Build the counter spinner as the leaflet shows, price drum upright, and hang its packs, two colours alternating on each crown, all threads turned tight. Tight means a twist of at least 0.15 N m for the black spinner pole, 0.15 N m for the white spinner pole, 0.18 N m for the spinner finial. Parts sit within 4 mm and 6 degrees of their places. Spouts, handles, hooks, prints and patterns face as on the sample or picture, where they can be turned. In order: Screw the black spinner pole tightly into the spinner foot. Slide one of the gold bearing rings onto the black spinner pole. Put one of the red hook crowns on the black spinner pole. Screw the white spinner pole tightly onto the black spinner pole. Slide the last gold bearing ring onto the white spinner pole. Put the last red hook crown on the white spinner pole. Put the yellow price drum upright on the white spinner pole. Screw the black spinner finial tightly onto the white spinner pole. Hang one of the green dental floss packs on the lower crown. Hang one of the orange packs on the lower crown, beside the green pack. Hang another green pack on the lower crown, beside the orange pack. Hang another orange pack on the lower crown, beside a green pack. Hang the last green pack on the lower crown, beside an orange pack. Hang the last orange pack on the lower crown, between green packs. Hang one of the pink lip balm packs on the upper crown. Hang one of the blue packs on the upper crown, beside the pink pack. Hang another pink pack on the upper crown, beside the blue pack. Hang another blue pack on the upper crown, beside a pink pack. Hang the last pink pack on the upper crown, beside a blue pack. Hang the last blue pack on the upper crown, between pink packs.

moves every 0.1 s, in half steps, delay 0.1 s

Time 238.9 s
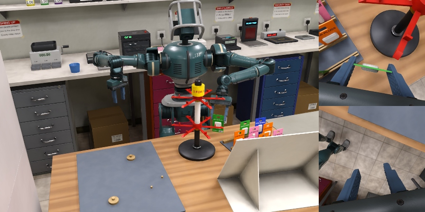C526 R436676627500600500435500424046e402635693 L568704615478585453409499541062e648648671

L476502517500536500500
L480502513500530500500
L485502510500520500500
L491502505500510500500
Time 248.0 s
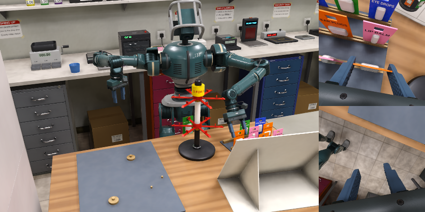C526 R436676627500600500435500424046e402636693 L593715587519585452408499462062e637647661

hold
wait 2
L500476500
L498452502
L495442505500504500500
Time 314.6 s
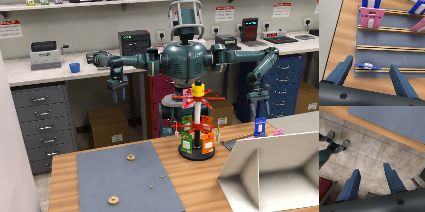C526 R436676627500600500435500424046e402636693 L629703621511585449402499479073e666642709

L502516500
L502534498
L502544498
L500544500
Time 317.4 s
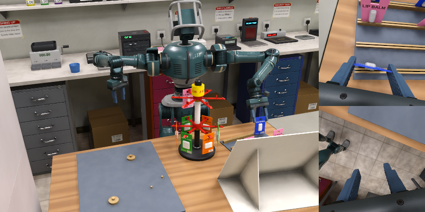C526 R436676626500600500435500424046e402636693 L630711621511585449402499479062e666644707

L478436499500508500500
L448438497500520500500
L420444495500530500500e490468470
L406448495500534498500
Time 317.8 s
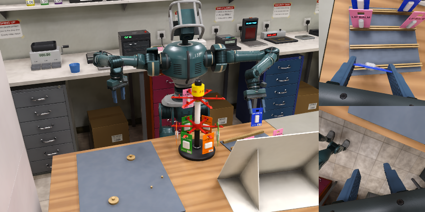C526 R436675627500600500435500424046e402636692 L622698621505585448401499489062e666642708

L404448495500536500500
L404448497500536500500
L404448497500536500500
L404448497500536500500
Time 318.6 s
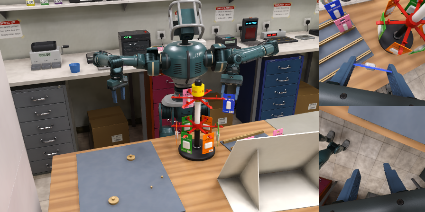C526 R436675627500600500435500424046e402635692 L580675620478585452409500541062e656626688

L413452498500534500500
L429460500500526500500
L447472501500518500500e471478476
L472486500500510502500
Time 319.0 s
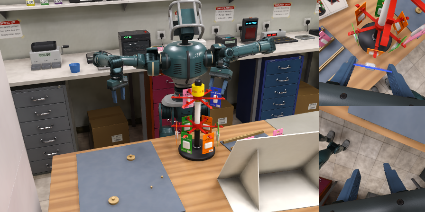C526 R436676627500600500435500424046e402635693 L563666620469585458420500560062e647620679

L492496499500504502500
hold
L502500500
hold
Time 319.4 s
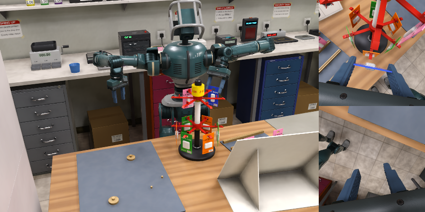C526 R436676627500600500435500424046e402635693 L561664620467585459422499562062e645618677

hold
hold
L502500500
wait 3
L490492483
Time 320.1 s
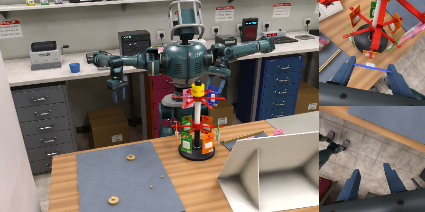C526 R436676627500600500435500424046e402635693 L561664620467585459422500562062e646618677

L480484467
L475486464
L476494468
L478498471
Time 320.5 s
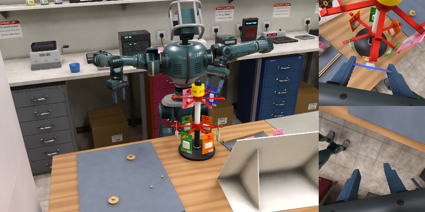C526 R436676626500600500435500424046e402635693 L558662614467585459422499562062e641617673

L479500473500500500500
L482502481500498500500
L485504490500494500500
L486504498498488500500
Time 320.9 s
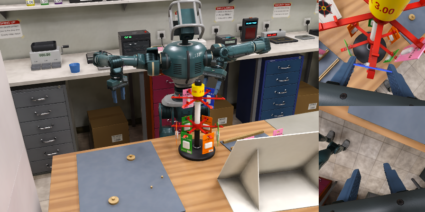C526 R436676626500600500435500424046e402635693 L553662609467585459422499562062e636617669

L487502504498482500500e480478497
L483500508500476500500e474472498
L478498511500472500500
L474500511500466500500
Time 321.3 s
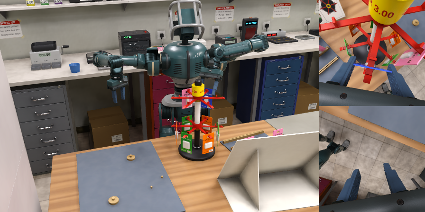C526 R436676627500600500435500424046e402636693 L550663609473585455414500552062e632613668

L472500510500464500500
L471502508498464500500
L471502506498464502500
L469500504500464502500
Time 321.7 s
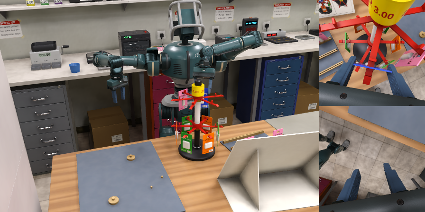C526 R436675627500600500435500424046e402636692 L544663612485585450404500528062e622607666

L469500502500464500500
L469500502500464500500
L470500500500462502500e430480493
L470502496500462502500
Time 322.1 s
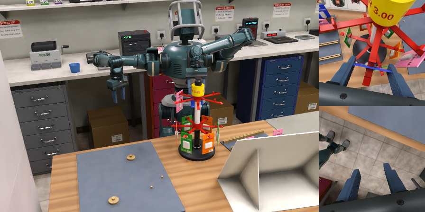C526 R436676627500600500435500424046e402636692 L538663612499585448400500501062e608603663

L469502494498464500500
L471502492498466500500
L473500492500466500500
L479500493500472502500
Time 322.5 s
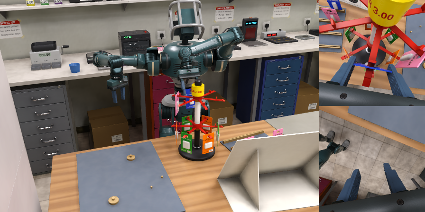C526 R436676627500600500435500424046e402635693 L531664611514585449403500474062e594601662

L483500494500480502500
L493500495500490500500
hold
hold
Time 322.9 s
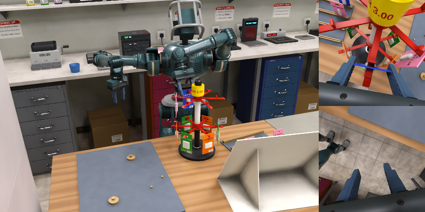C526 R436676627500600500435500424046e402635693 L528664610521585452409500459062e585602661

hold
L501502506500504500500
L502504512500504500516
L503502510500504500500
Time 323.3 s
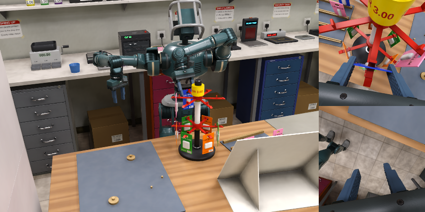C526 R436676626500600500435500424046e402635693 L528664610520585452408500460062e586602661

L501502504500502500500
L500500500
hold
hold
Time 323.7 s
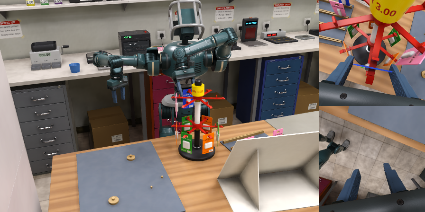C526 R436676627500600500435500424046e402635693 L528664611520585452408500461076e587601661

L499498504
L491494523
L484488544
L492488559
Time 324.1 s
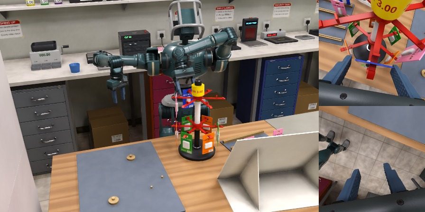C526 R436676626500600500435500424046e402635693 L528664613520585452408499461078e587601662

L511492564
L547506555e545476522
L579520541
L596530523
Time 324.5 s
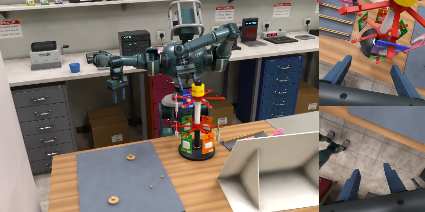C526 R436676627500600500435500424046e402636693 L533663627520585451408499461078e591596666

L596534505
L596538493
L597540487502500500497
L597540485e580522517
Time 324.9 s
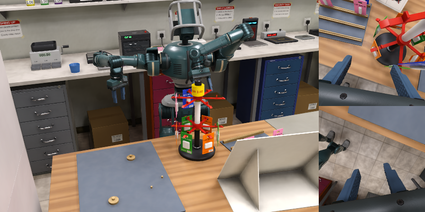C526 R436676626500600500435500424046e402636693 L554671628519585452408499461078e610597668

L595538485
L593538482
L592540474
L575540452
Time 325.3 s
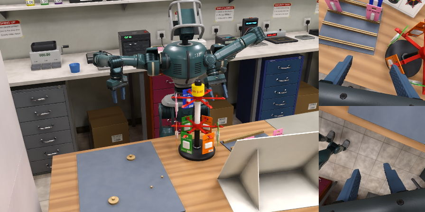C526 R436676627500600500435500424046e402636693 L574679624519586452408499462075e627603672

L556538429
L544536415e503532480
L536536410e493528475
L535536408
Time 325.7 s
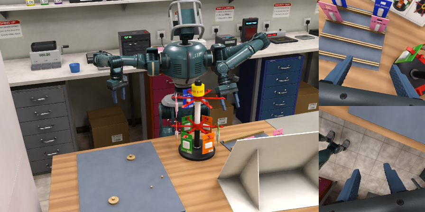C526 R436676627500600500435500424046e402636693 L586688608519586452408499461075e635611671

L535534408e492546467
L533534408e494556467
L533534408500500500497
L533534410500500500496
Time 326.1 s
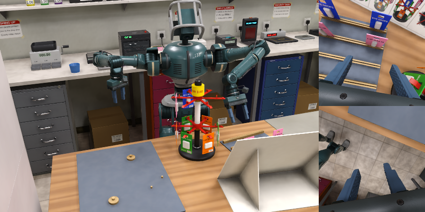C526 R436676627500600500435500424046e402636693 L594696589520586452408499461075e634620665

L530530413498500500500
L522524430
L515518448
L506508473
